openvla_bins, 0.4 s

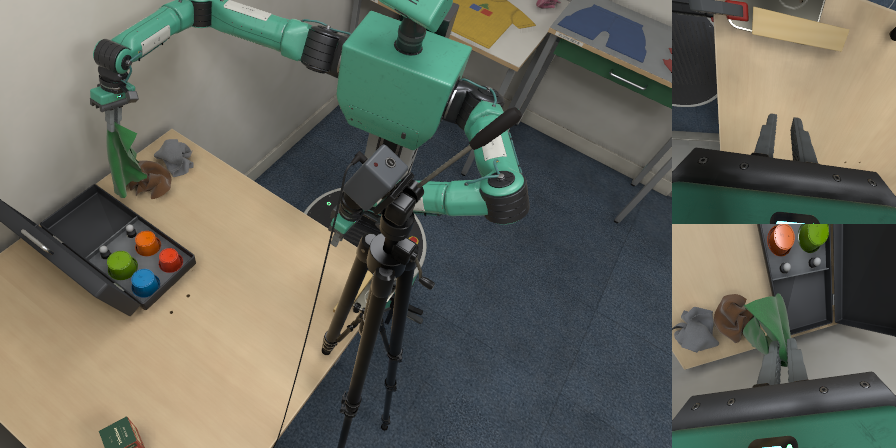R -625 -275 1451, -26 73 63, -52 44 -73, 10. L 5 45 1504, -28 62 73, -52 55 -66, 19. Base. Camera 1418, 11 -58 -81

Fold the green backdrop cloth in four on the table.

153 118 103 133 132 130 12 132 130 124 138 116 130 51 128 128 128
